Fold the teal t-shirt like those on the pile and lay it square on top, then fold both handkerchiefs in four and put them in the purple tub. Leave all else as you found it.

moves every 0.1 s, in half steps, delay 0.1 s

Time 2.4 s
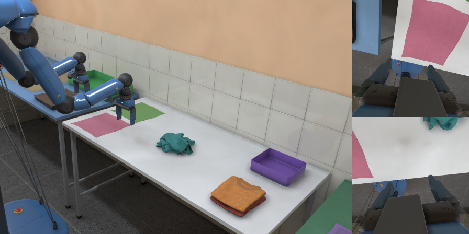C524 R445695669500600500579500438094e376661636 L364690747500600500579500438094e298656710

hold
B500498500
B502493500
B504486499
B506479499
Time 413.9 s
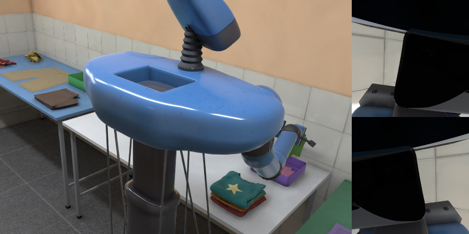C524 R676692645554544571529410533009e604672535 L658692661564545562471589466003e552665584

R494548497 L497548494
R485546484497500503500 L487548482498500504500
R479542476491500508500 L479544476491500508500
R473538470487500512500 L473538470487500512500
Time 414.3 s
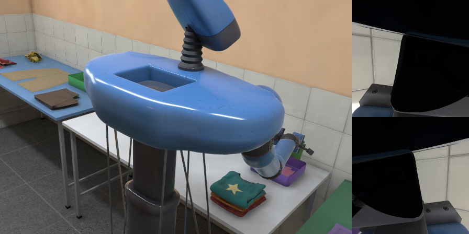C524 R677703646555541572527409531009e604672534 L659703662565541563473591469003e553664584

R471534467485500513500 L471534467485500513500
R468534464485500513500 L468532464485500513500
R467530463485500513500 L467530463487500512500
R467528463485500513500 L467528463487502512500
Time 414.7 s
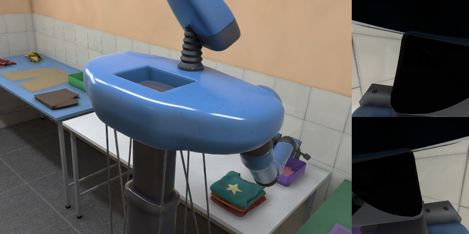C524 R670711639551554567536416540009e601678530 L652711655561554558464584459003e548672580

R467526463485500513500 L467526463485502513500
R468526462485500511500 L467526463485500513500
R468526462487500509500 L468526462487500512500
R467526463488500511500 L467526460488500511500
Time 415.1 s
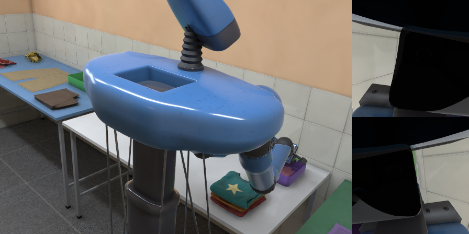C524 R663717630545565561544424549009e597683525 L645717646555565551456575451003e543678577

R467526463487500512500 L467524463488500511500
R471520467490500509500 L471520467490500509500
R476516473493500507500 L476516473493500507500
R483514481494500505500 L483512481494500505500
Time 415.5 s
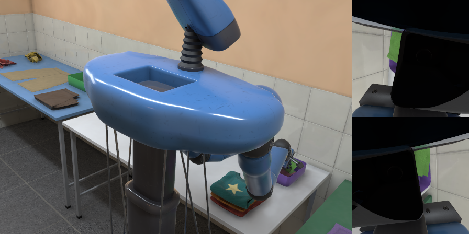C524 R656722622540574555549433555009e594687520 L638723638550574545451567445003e538683573

R488508487 L488510487
R493504493499500501500 L495504494499500501500
hold
hold
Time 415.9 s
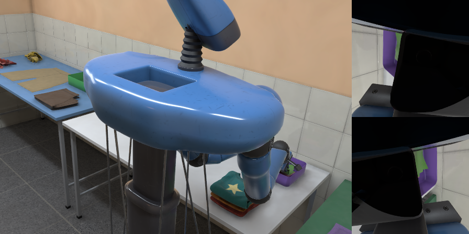C524 R653725619538576553551435557009e593689518 L635725635548576543449565443003e537685572

hold
R499500499497500503500 L497500500497500503500
R496502496494500505500 L494502497494500505500
R495504494491502508500 L495506494492502510500
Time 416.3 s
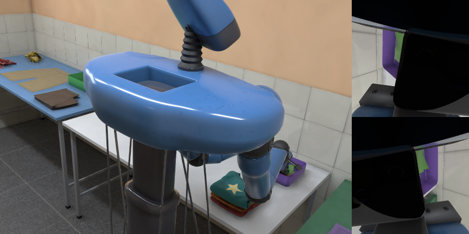C524 R653725619537578551552437558009e593689519 L635725635547577542448563442003e537685572

R495506491490502509500 L495506494491502511500
R493506493488502511500 L493506495488502511500
R493508493488502511500 L492508494488504511500
R493506493488502511500 L495506494488504511500
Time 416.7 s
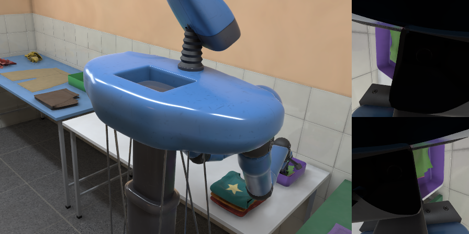C524 R651726617531584544557446562009e595687521 L634727634542584535443554438003e539683574

R495506491488504511500 L495506494488502511500
R493506493488504511500 L495506494488502511500
R493506493490502509500 L495506494489502512500
R493506493488502511500 L495506494489502512500
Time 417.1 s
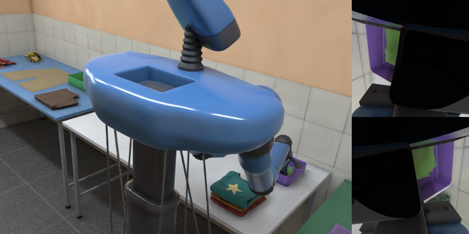C524 R650728616525590536563456565009e597684524 L632728632535590527438544435003e542679576

R495506494489502512500 L496506496488502511500
R495506494489502512500 L496506496488502511500
R495506494490502509500 L496506496488502511500
R496504496491502508500 L496504496491502508500
